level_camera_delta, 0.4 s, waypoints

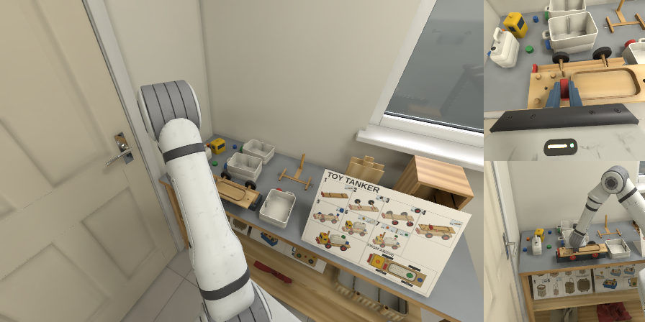R -135 645 656, 35 69 63, 87 0 -49, 15. Base. Head -51 39. Camera 1533, 0 63 78, 100 0 0

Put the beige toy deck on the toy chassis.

R522502541500499498491 B500500500
